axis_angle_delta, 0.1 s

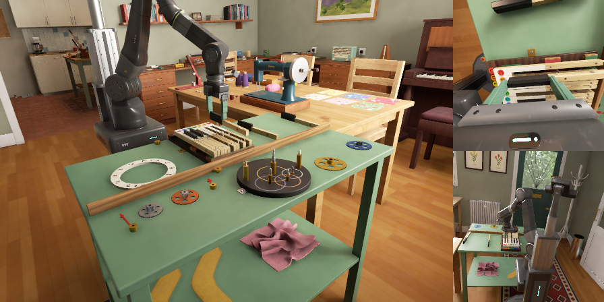R 435 233 110, -4 1 -100, 100 -1 -4, 89. Base. Camera 1339 -357 410, -75 52 -39, 59 81 -4

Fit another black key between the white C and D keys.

position: 0.1 -0.1 -0.7; rotation: 0.14 -0.11 0.98 0.4; gripper: 7.9
base: 0.0 0.0 0.0
